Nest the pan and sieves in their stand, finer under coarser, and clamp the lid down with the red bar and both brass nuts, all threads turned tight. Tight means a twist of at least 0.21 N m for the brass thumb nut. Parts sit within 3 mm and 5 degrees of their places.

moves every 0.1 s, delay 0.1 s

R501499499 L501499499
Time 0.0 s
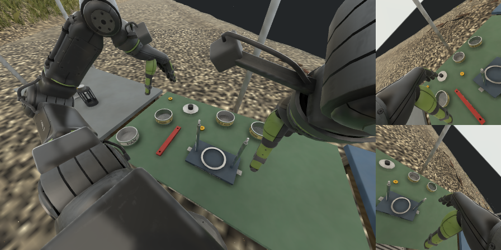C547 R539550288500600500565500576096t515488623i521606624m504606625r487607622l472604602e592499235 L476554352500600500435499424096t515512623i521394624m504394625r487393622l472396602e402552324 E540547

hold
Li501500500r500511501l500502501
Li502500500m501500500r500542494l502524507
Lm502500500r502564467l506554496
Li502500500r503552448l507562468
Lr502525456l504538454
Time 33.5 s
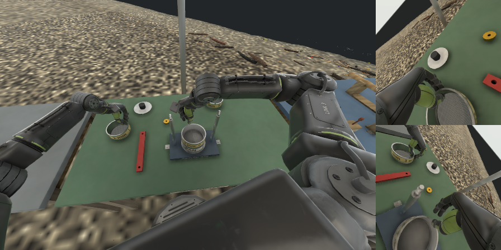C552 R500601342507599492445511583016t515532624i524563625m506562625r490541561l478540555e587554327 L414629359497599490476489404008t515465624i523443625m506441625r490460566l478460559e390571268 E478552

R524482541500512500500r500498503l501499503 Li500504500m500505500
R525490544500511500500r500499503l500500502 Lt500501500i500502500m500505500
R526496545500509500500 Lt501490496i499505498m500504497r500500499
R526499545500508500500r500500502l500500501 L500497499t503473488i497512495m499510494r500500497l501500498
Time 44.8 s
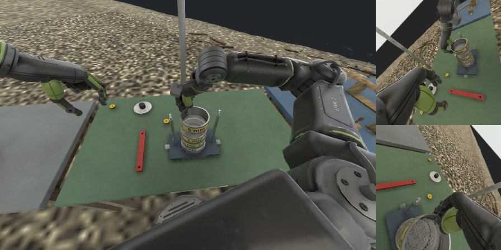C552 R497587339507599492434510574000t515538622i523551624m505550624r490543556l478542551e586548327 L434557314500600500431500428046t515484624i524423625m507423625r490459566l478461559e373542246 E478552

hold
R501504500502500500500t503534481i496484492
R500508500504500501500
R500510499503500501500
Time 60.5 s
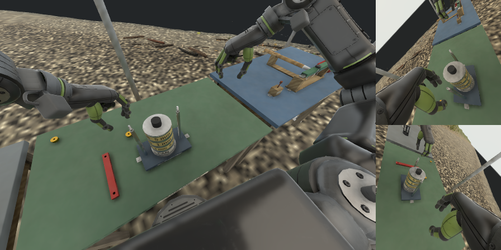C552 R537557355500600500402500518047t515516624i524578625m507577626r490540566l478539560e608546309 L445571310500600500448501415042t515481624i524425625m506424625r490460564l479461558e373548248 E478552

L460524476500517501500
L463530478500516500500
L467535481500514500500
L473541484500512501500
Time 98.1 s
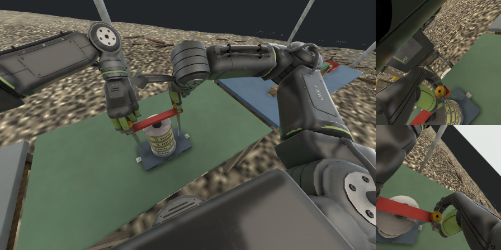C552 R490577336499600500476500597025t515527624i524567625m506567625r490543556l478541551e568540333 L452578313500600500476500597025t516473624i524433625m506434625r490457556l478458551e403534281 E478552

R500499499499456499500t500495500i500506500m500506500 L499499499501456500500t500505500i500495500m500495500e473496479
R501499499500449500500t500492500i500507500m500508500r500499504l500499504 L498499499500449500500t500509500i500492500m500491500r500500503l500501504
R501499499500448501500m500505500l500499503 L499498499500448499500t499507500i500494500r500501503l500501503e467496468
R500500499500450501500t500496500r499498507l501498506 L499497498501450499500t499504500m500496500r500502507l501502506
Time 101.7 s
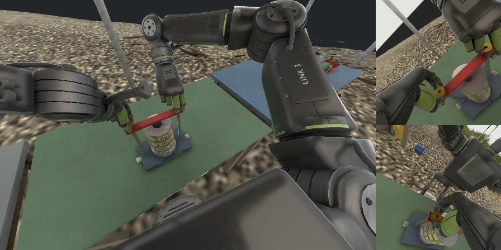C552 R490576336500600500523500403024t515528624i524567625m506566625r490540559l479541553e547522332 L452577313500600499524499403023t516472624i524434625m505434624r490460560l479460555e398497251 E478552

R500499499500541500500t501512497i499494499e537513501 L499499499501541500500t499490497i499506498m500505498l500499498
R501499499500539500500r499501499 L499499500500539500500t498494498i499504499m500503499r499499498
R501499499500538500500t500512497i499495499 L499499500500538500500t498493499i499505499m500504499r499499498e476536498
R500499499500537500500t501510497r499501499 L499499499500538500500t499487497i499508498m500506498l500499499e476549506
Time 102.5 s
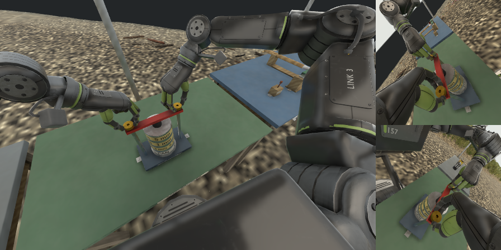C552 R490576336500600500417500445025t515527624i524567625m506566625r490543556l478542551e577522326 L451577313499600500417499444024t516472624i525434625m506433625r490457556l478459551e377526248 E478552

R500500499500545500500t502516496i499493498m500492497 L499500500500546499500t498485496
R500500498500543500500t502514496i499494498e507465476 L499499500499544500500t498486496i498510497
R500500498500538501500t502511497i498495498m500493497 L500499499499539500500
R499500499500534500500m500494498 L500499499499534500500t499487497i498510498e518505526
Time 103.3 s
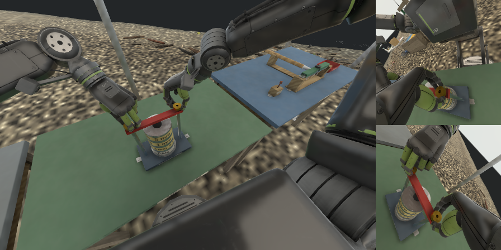C552 R490576336500600500414500551025t515528624i523567625m506567625r490543556l478542551e576494307 L451577313500600501414500551024t515472624i524434625m506433625r490457556l478459551e389537270 E478552

R500500499500531500500t502516495i499492498e484494501 L500500499500531501500t499493498i499505498m501505498
R499500499500539500500t502515496m500491497e481502511 L500500499500539501500t499494499i499505499e527497522
R499500499500548500500t501512497i499494499m500493498e473507519 L501500500500547501500t500495499i499504499m500504499e532485521
R500499499500535500500t501505499i499498499m500497499e480510519 L501499500500534501500t500497500i500502500m500502500e524482513
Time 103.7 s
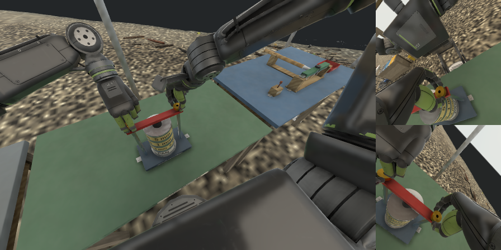C552 R490576336500600500448500586024t515528624i524567625m506567625r490543556l478542551e569491307 L451577313501600500449500586025t514473624i524434625m506433625r490457556l478459551e398537278 E478552

R500499499500511500500t500499500i500501500m500501500e497512514 L500499499500511501500t500500499i500499500m499499500
R499500499499483500500t500498500i500503500m500503500e526529519 L500500499500483500500t500502500i500497500m500497500
R500499499499462500500t500496500i500505500m500505500e547542518 L500500499500461500500t500504500i500495500m500495500
R501499499500455500500t500491500i500508500m500508500r500498503l500499501 L500499499500454500500t500509500i500491500m500491500r500502503l500500502
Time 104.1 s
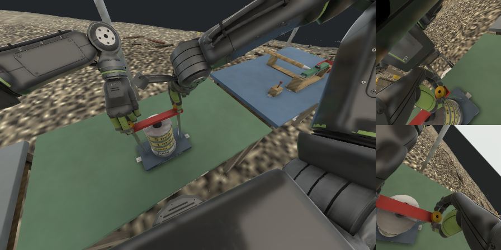C552 R490577336500600500465500594028t515526624i524568625m506569625r490543556l478542551e569498314 L452577313500600500466500594028t515474624i524432626m506431626r490457556l478459551e402533280 E478552

R501498499501457501500t500491500i500506500r500499503l500498505 L500498498500457500500t500507500m500494500r500503504l500501503e472497474
R499498499500459501500t500494500r500498506l500499504e527530505 L499498497500459499500i499496500r500502506l501502506
R499498499500461501500t500499500m501501500r500499503l500499503e519539511 L499499498500461499500r500500504
R499499500500461500500l500500502e512545516 L499499499501461499500m500501500r500500503l500500503
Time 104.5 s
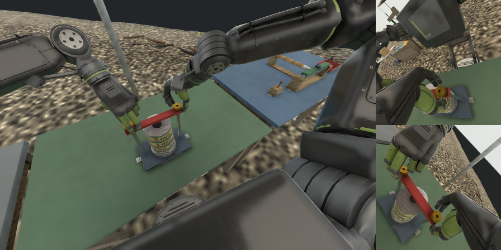C552 R490576336500600500416500555044t515517624i524575625m506576625r490542559l478540555e585512317 L451577313499600500416500554043t515482624i524424626m506424626r490460560l478460554e390531270 E478552

R501500500501460500500r500500502e504546517 L500499499501460500500r500500502l500500502
R501499500501456500500l501500502e496545518 L500499498500457499500r500500502l500500502
R500499500500453500500r500500502e484541520 L500498498500454499500r500500502
R499499499500454501500r500500502l501500502 L500498498501455499500r500500502
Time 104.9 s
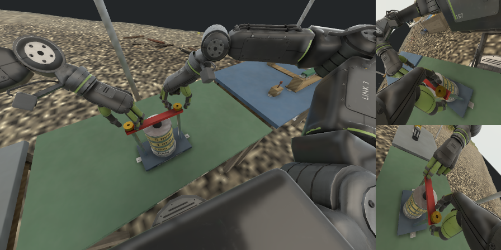C552 R490577336500600500400500498043t515518624i524576625m507576625r490541562l478540557e587532324 L451578313499600500400499497043t515482624i523424626m506424626r490460564l479461558e381528257 E478552

R499499499500456501500r500500502 L501498499501457499500
R500499499500458500500r500500502 L501499499500459499500l500500501e507465479
R500500499500461500500l500499501 L501498499500461499500e517455484
R500500499501465500500r500499501 L501498499500464500500
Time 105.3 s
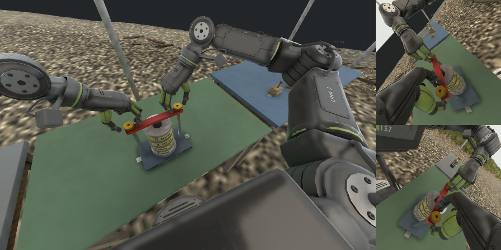C552 R490576336500600499422500437043t515518624i524576625m507576625r490541565l479540559e576540331 L451578313500600500422500437043t515482624i523424626m506424626r490460566l479461559e380516245 E478552

R500499499501466500500 L502498499500466500500e529456493
R500499500500467500500e469496507 L501499499500467499500e528465498
R500499500500467500500 L501499499500466499500e519482505
R499499499501467500500 L500499499500466500500e509497514
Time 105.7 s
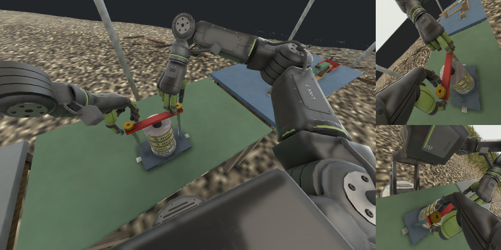C552 R490577336500600499463499407043t515518624i524576625m507576625r490540566l478539560e563540335 L451577313500600500463500407043t515482624i523424626m506424626r490460566l478461560e391498242 E478552

R499500499501461500500e466496503 L500500500500461500500e509504524
R499499499500453500500e463482499 L501499500500452499500
R499500499500447500500e461467494 L502499500500446499500
R500499498501446500500t500501500i500499500m500498500e464453487 L502498499501446500500t500499500i500502500m500502500
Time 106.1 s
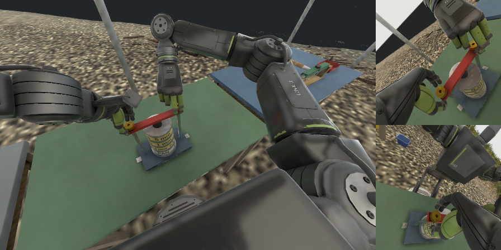C552 R490577336500600500522500402043t515518624i524576625m507576625r490540566l478539560e549537336 L452578313500600499521499402043t515482624i523424626m506424626r490460566l478461560e398496250 E478552

R501498498500458500500t500507500i500493500m500492500e474460486 L502498498501458500500t500490500i500511500m500506500e538491524
R501498499500478500500t501512498i499495499m499494498r500500499l500501499 L502499499500477500500
R500500500500493500500t500504500i500496500m500495500r500500501l501500500 L500500500499492500500t500496500i500506500m500506500
Rt500503500i500496500m500495500r500500501 Lt500497500m500505500
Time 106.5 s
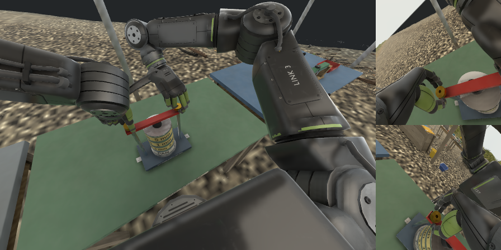C552 R489577336500600500572500431032t515524624i524571625m506570625r490540566l478539559e538523332 L452577313500600501572500431030t515475624i523432626m506429626r490460566l478461560e413491260 E478552

R500499499500500500500t500496501i500497501m500497501r500500501l500500501 Lt501494499i500504499m500503499l501500499
Ri500496500m500501500 Lt502486497i499508498m500505498r500500497l501500497
Rt501511498i499495499m500494498r500500499l500500499 Lt502483495i499510497m500506496
Rt503528491i498488496m499486494r500500497l501500497 Lm500507497r500500497
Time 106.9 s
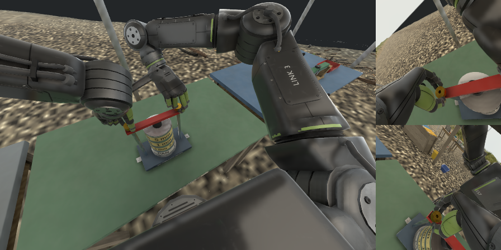C552 R490577336500600500573500432030t515524624i524568626m506568626r490540566l479539560e538523332 L452577313500600500573500432026t515474624i524433626m506433625r490460565l479461559e414491260 E478552

Rt504538484i497482494m499481492 L500499499t501484495i499511497m500508497r500500497l500500498
R500499499500514500500t503530488i498485495m499484494r500500497l501500497e504499500 L500499499500514500500m500507498l500500498
R500499498501537500500t502523492i498487496m500487495r500500497l501500497 L500498499500536500500m500507498r500500497l501500498
R501499498501551500500t501518494i499489497m500489496r500500497e528500502 L500498498500550500500t502483496r500500497l501499498e451518474
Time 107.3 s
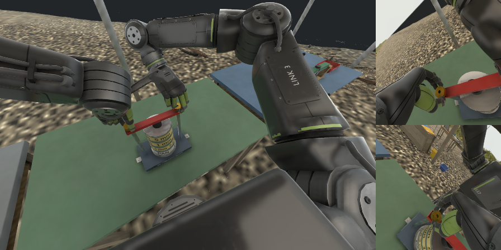C552 R489577336500600500568500426023t515529623i523567625m505567625r490540563l479539557e539522331 L452578313500600500568500426024t515473624i524435625m506434624r490460561l479460556e412492258 E478552

R501499498500554500500t501516495i499492498m500491497r500500497l500500498 L499499498501554500500
R501499499500550500500t501512497i499494499m500493498r500500497l500500498e537499499 L499499498501551500500t502482495r500499497l500500498e455527473
R500500499500544500500t501510498i499495499m500495499l500500498e537505499 L499499499500545500500m500508498l500500498
R500500499500540500500t501509498i499495499r500501497l500501498e537514500 L500499499500540500500t500484496m500507498
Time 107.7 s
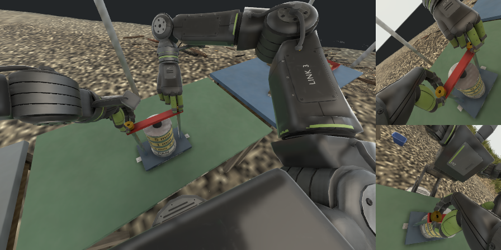C552 R490577336500600500499500400024t515528624i524567625m506566625r491540560l479539554e553522332 L452577313500600500499500400024t516473624i524435625m506434625r490460559l479460553e392501247 E478552

R500500499500539501500 L500499499500539500500t500486496i498509498m500506498r499499499l500499499
R500500499500538500500i499496499 L499499499500538500500t500488497i498508498m500505498l500499499e475540500
R500500499500537500500t501512497i499495499r499501499l500501499 L499499499501537500500t500490497i498507498m500504498r499499499e477550508
R500500499500538500500t501511498 L498499499500539500500t500491498r500499499l500499499e484547512
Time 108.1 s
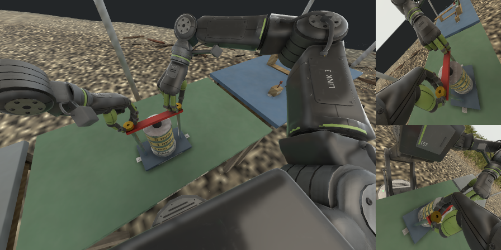C552 R490577336500600500444500417025t515527624i524567625m506566625r491541557l479540552e568525330 L452577313500600500445500417024t515473624i524434626m506434625r490458557l479459552e381514244 E478552

R500500499500540500500t501512497r499502499l500501499 L499499499500541501500i499506498m500503499r500498499
R500500499500541500500t501514496i499494498m500494497e527487483 L499499499500542501500t499490498i499509498m500505499
R500500499500542500500t501515496i499493498m500493497l500501500 L499499499500543501500t499487497i499510498m500506498r500499500
R500500499501543500500e514474479 L499500500500543500500
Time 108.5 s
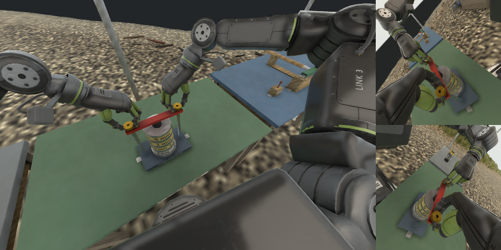C552 R490577336500600500407500462024t515527624i524566625m506566625r490542556l478541551e581521324 L451577313500600500408500462025t516473624i524433626m506433625r490457556l478458551e377530251 E478552

R500500498501541500500t501512497i499494498m500494498 L499500500500541500500t499489497i499509498
R500500498500537500500t502515496i499493498m500493498e495460477 L500499499500537500500t499492498i498507498m500504499
R499500499499533500500t502517495i498492498m500491497 L500500499500534501500t499494498m501503499
R500500499500532500500t503520494i498491498m500490497 L500500499501532501500i499506498m501502499e519501524
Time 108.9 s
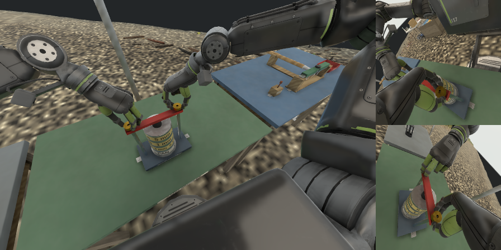C552 R490577336500600500402500521024t514527624i524566625m506566625r490542556l478542551e584508315 L451577313501600500402501520024t515473624i524434626m506433625r490457556l478458551e383536263 E478552

R500500499500531499500e474462477 L500499500501531501500t500494499m500503499l500500501
R500500498500530499500t503520494e476475485 L499499500500529501500t500490498i499507498m500504499
R500500499500529500500t503518494e481486494 L500500500500528500500t501485497i498509498m500507498
R500500499500530500500e484495502 L500500499500529500500t501485496i498510497
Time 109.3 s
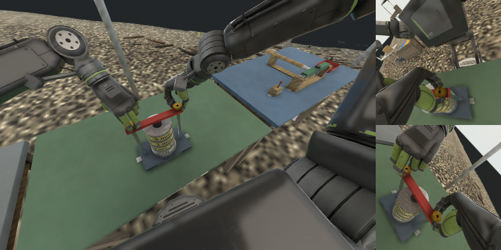C552 R490577336500600500421500561024t514528624i524567625m506567625r490542556l478542551e574492306 L452577313500600500421500562025t514473624i524434625m506433625r490457556l478458551e391537272 E478552

R500501499500539499500t503516496m500491497e481503512 L500500499500538501500t501487497l501500500
R499500499500548499500t502514496i499493498m500492497e472509520 L501500499500547501500t501490497i499507498m500504498e532486521
R499500499500535500500t501506499i500497499m500497499e479511519 L501499500500534501500t500496499i500503499m500502499l500500499
R500499499500511500500t499500500i500501500m500501500e496512514 L500499499500510501500t499500500i500499500m500499500l499500500e508490503
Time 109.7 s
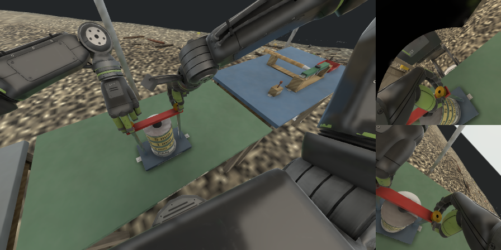C552 R490577336500600500466500594024t515528624i524567625m506566625r490542556l478542551e566492309 L452577313500600500466500594024t515473624i524435625m506434625r490457556l478458551e402535281 E478552

R500499499500483500500t500498500i500503500m500503500e526529519 L500499499501483500500t499502500i500497500m500497500
R500499499500461499500t500496500i500505500m500505500e546542519 L499499499501461500500t500504500i500495500m500495500
R501499499500455500500t500492500i500508500m500509500r500500503l501498502 L500500499500454499500t501509500i499490500m500490500r500502503l501500501
R500498499500458501500t501492500r500499504l500499502 L500499498500457499500t501508500m500493500r500501503l502503503e472499475
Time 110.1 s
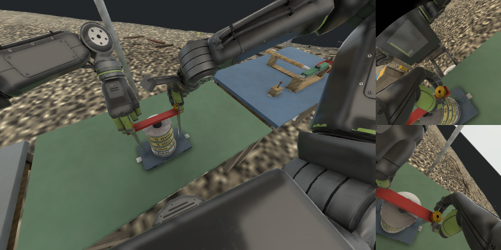C552 R490577336500600500450500587030t514525624i524569625m506570625r490542556l478542551e575503316 L452578313499600500450499587030t514475624i524431625m506430625r490457556l477458551e399532278 E478552

R499498499500460501500t501495500m501504500r501497504l501498506e526529504 L499498498500460499500t500505500i500496500m500497500r500502506l502503505
R499498499500460500500r500498505l500500504e520537510 L499498498500460499500t500501500l501502505
R500498500500460500500r500500504l500499502e513546515 L499499499500461500500l500500504
R500499501500460500500r500500504l500500502e504546517 L499499499501461500500r500500502l500500503
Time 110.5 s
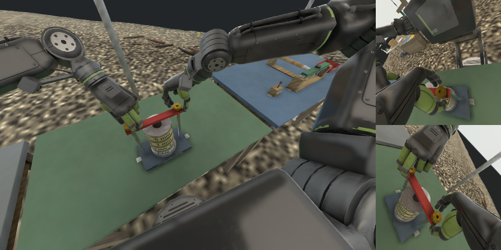C552 R490577336500600500409500542044t515518624i524576625m506576625r490540561l478540556e587517319 L452577313500600500409500541044t515483624i524424626m506424625r490459562l479461556e388531267 E478552

R501500500501457500500r500500502e493546519 L500499498501457499500r500500502
R500499499501453501500r500500502e486541519 L500499498501454499500r500500502
R500499499500453501500l501500502 L500498498500454499500r500500502l500500501
R499499499500456500500r500500501 L501498499500456499500e499471474
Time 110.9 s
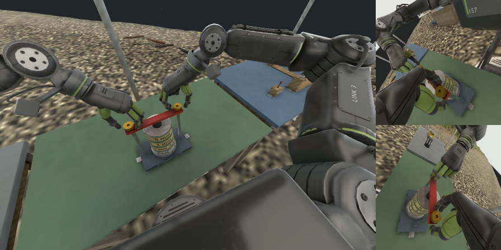C552 R490577336500600500402500481044t515518624i524576625m507576625r490540565l478540558e585536326 L451578313499600500402499480044t515482624i524424626m506424625r490459564l479461559e380526253 E478552

R499499499500458500500 L501498499500459499500r500501501
R500499499500462500500 L501498499500463499500e516457484
R500499499501465500500 L501499499500465499500
R500499499501466500500 L501499499500466500500
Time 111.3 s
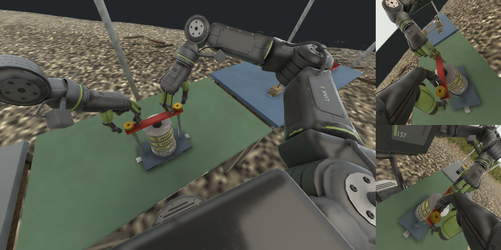C552 R490577336500600499432499427044t515518624i524576625m507576625r490540566l479540559e573540332 L452577313500600500431500427044t515482624i524424626m506424625r490460566l478461560e383511244 E478552

R500500499500467500500e470497507 L502499498500466500500e529464498
R500500500500467500500 L501499499500466500500e520481505
R500499500501467500500 L500499500500466500500e510497513
R499499499500462500500e467495503 L500499500500461499500e509504523
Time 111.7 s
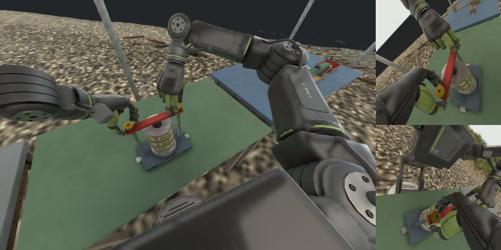C552 R490577336500600500475500403044t515518624i524576625m507576625r490540566l479540559e560540336 L451577312500600500474500403044t515482624i524424626m506424625r490460566l478461560e393497243 E478552

R499499499500453500500e463482499 L501499500501452499500
R500499498501446500500e462466494 L502499499501446500500
R501498498501445500500t500501500i500499500m500499500e464453487 L503498499500445500500t500499500i500502500m500501500
R501497498500459500500t500507500i500492500m500492500e474460487 L503498498500458500500t500493500i500508500m500507500e537492524
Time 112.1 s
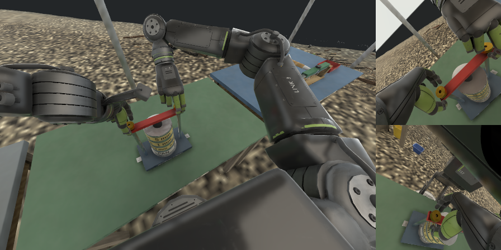C552 R490577336500600500541500409044t515518624i524576625m507576625r490540566l479540559e546532335 L452578313500600500540500408044t515482624i524424626m506424625r490460566l478461560e405493253 E478552

R501498499500479500500t501512499i499495500m499494499r500500499l500500499 L501499499500478500500t501488498i499506499m500505499r500500499l501500499
R500500500500492500500t500504500i500496500m500495500r500500501l500499500 L499500500500492500500t500495500i500505500m500504500r500500501l501500500
Rt500502500i500496500m500495500r500500501e498498499 Lt500497500i500505500m500504500
Rt499496500r500500501 Lt499504501r500500501
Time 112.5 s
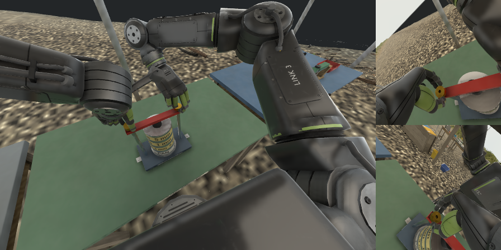C552 R490576336500600500573500432030t516525624i523570625m506570625r490540566l479539559e539523332 L452577313500600500573500432029t516474624i524430625m506430625r490460565l479461559e414491259 E478552

R500498498t500499500i500498500m500499500 Lt500503500m500504500
Rt501516496i499493498m499493497r500500498l500501499 Lt501486496i499507498m500505498r500500498l500500499
Rt503533488i498486495m499485493r500500497l501500497 Lt502473492i498512496m500510496r500500497l500500497
Rt504539483i497481493m499481491 Lt503467488i497516494m499514494
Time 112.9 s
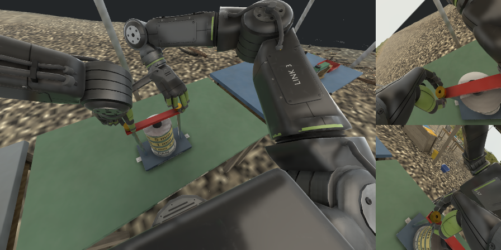C552 R490576336500600500573500432027t515526624i524567625m506567625r490540566l479539559e538522331 L452577313500600500573501432027t515475624i524433626m506433625r490460566l479461559e415491259 E478552

R500499499500505500500t504533486i498483494m500484493r500500497l501501497 L501499499500505500500t503471490i498515495m499513495r500500497l501500497
R500499499500525500500t504533486i498482494m500483493r500500497l501500497 L500499499500525500500i498516495m499514495r500500497l501499497
R500499499500545500500t504531488i498483495m500484494r500500497e522501503 L499499499500545500500t503475491i498514495m500512495r500500497e456514477
R500499499500554500500t503527490i497486496m499486495r500500497l500500498 L499499499500553500500t502480494i498511497m501509497r500500497l500500498
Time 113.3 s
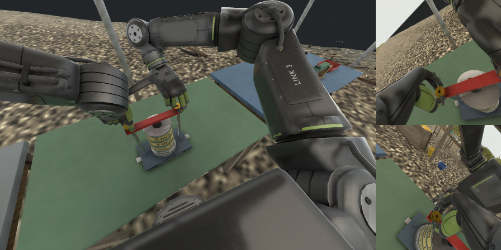C552 R490576336500600500562500422023t515529623i525566625m506566624r490540562l479540556e540522332 L452578313500600500562500422023t515472624i524435625m505434624r490460562l479461556e410492257 E478552

R500499499500554500500t503521493i497490497m499490496r500500497l500500498e537498500 L499499499500553500500t501485496i498507498m501505498r500500497l500500498e451526472
R500499499500547500500t502515496i498493498m500493497l500500498 L499499499500548500500t500486496l500500498
R500499499500541500500t501511497i499494498m500494498r500501497l500501498e537513501 L499499498501542500500i499507498r500499498l500499498
R500499499500539500500t501509498i499495499m500495499 L499499499501539500500t500488497
